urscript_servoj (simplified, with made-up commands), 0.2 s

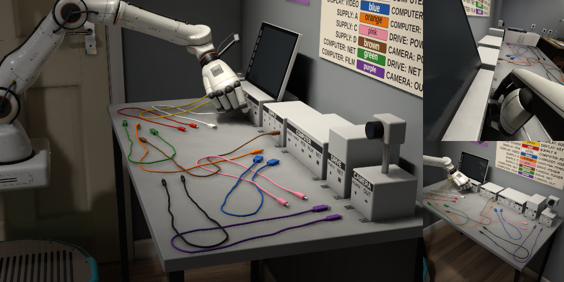R joints 0 34 76 -67 70 108, 807 -150 822, 44 -5 -89, -12 -99 0, 0, tips 22 54 153, 26 81 156, 9 64 89, -15 61 79, -31 59 72. Torso joints 290. Base. Camera 262 -1905 1327, 23 92 -31, 97 -24 -1
servoj([0.0020, 0.5979, 1.3206, -1.1741, 1.2193, 1.8926])
rq_move(255)
set_thumb([0.022, 0.054, 0.153])
set_index([0.026, 0.081, 0.156])
set_middle([0.009, 0.064, 0.089])
set_ring([-0.015, 0.061, 0.079])
set_little([-0.031, 0.059, 0.072])
set_torso([0.290])
set_base([0.000, 0.000, 0.0000])

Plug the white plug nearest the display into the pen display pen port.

servoj([0.0004, 0.6134, 1.2912, -1.1727, 1.2274, 1.8723])
set_thumb([0.027, 0.073, 0.144])
set_index([0.030, 0.062, 0.145])
set_ring([-0.014, 0.061, 0.079])
set_base([0.000, 0.000, -0.0001])
